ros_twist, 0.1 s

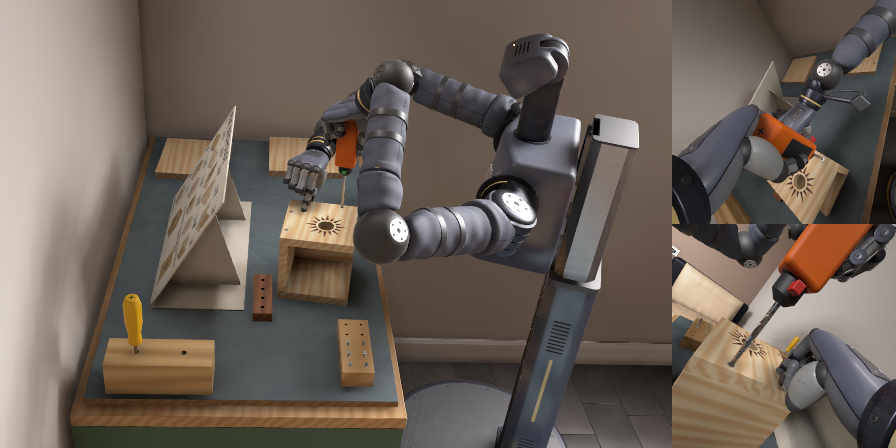R 477 203 178, 1 65 -76, 0 76 65, 0, tips 21 44 80, 17 50 125, 6 44 74, -10 40 66, -22 38 60. L 409 175 321, 2 -2 -100, -93 37 -2, 32, tips 32 -21 123, 21 -72 125, 5 -65 123, -10 -43 56, -22 -42 51. Base. Camera 63 1581 1093, 20 -81 -55, -95 -29 8

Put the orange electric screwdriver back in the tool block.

right_twist: {linear: {x: 0.000, y: 0.000, z: 0.000}, angular: {x: 0.00, y: 0.00, z: 0.00}}
right_gripper: {position: 0.000}
right_thumb: {thumb_x: 0.000, thumb_y: 0.000, thumb_z: 0.000}
right_index: {index_x: 0.000, index_y: 0.000, index_z: 0.000}
right_middle: {middle_x: 0.000, middle_y: 0.000, middle_z: 0.000}
right_ring: {ring_x: 0.000, ring_y: 0.000, ring_z: 0.000}
right_little: {little_x: 0.000, little_y: 0.000, little_z: 0.000}
left_twist: {linear: {x: 0.000, y: 0.000, z: 0.000}, angular: {x: 0.00, y: 0.00, z: 0.00}}
left_gripper: {position: 0.017}
left_thumb: {thumb_x: 0.000, thumb_y: 0.000, thumb_z: 0.000}
left_index: {index_x: 0.000, index_y: 0.000, index_z: 0.000}
left_middle: {middle_x: 0.000, middle_y: 0.000, middle_z: 0.000}
left_ring: {ring_x: 0.000, ring_y: 0.000, ring_z: 0.000}
left_little: {little_x: 0.000, little_y: 0.000, little_z: 0.000}
cmd_vel: {linear: {x: 0.000, y: 0.000}, angular: {z: 0.00}}
